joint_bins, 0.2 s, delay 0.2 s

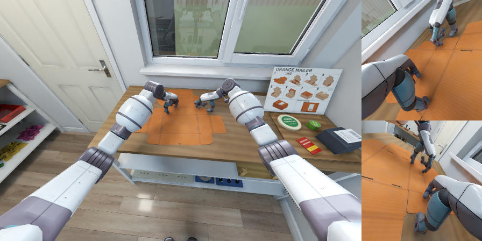R joints 63 24 -29 65 73 -77 -57, 834 -168 5, 0 11 -99, 35 93 10, 30, tips 23 22 136, 25 91 135, 9 54 93. L joints 59 20 -35 83 40 -71 -4, 825 63 19, 0 1 -100, -81 58 0, 43, tips 20 -14 148, 21 -100 150, 8 -54 93. Torso joints 511. Base. Head 0 48. Camera 170 -1 621, 67 0 -74, 0 -100 0

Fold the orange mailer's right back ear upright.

124 127 140 129 144 128 123 57 129 129 127 128 128 128 128 128 128 128 128 128 128 128 128 128 88 128 127 127 128 128 128 128 128 128 128 128 128 128 128 128
